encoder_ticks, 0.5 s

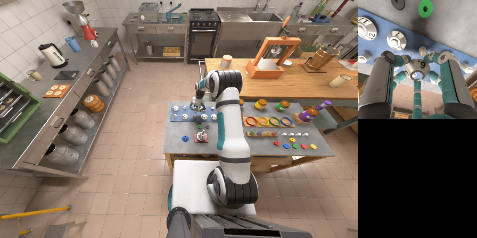R joints -5 56 82 0 42 -54, 676 52 103, 1 0 -100, 52 85 0, 56, tips 0 -36 146, 34 -11 146, 21 29 146, -21 29 146, -34 -11 146. Torso joints 805. Base. Camera 15 190 929, 55 2 -83, 3 -100 0
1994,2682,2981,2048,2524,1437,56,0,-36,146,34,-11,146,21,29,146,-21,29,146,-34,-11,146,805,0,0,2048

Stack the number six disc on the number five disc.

2006,2473,3301,2048,2419,1426,41,0,-32,145,31,-9,145,19,26,145,-18,25,145,-31,-9,145,805,0,0,2048
